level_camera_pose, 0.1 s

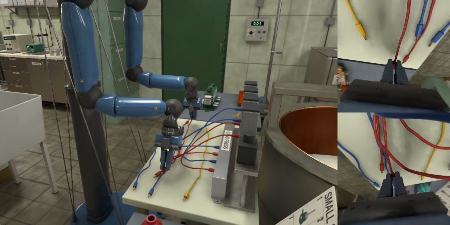R -13 531 774, -13 93 -34, 94 0 -35, 11. L 142 526 1264, 13 93 35, -94 0 34, 11. Base. Camera 584, 0 37 93, 100 0 0
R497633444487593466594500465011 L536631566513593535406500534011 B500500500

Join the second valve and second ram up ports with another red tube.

R491626446488593464595500468000 L528625568515593534408501539000
